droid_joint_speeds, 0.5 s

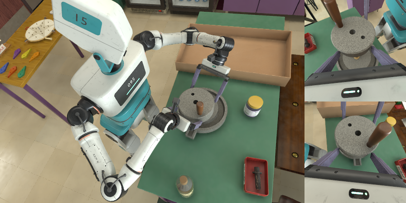R joints 73 30 -71 118 -98 69 -1, 383 61 176, 6 60 -80, 100 -9 0, 128. L joints 36 55 -19 109 -76 99 -53, 396 213 178, -7 -63 -77, -100 9 2, 128. Torso joints 398. Base. Camera 621 -327 1083, -41 35 -84, 83 54 -18

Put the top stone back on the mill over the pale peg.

[0.04, -0.35, -0.09, -0.26, -0.13, -0.02, 0.07, 0.00, -0.13, 0.17, 0.14, -0.21, 0.11, 0.07, -0.30, 0.00, 0.000, 0.000, 0.000, 0.000]
